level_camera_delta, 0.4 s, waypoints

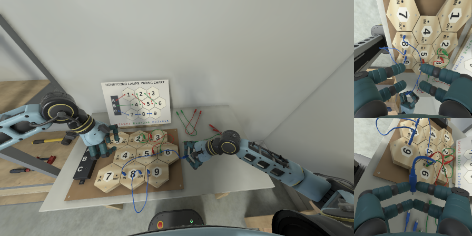R 47 538 240, -64 76 10, -33 -39 86, 6, tips 18 -11 108, 19 12 108, -19 6 107, -19 -6 107. L -249 421 227, 23 97 2, -9 0 100, 24, tips 19 20 109, 19 -20 109, -19 -20 109, -19 20 109. Base. Head -5 48. Camera 672, 0 74 67, 100 0 0

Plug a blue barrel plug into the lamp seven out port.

R449453576481521561494t500503498i500494496m500496497r500504497 L500500500500500500499t500501500i500501500m500500500r500500500 B500500500
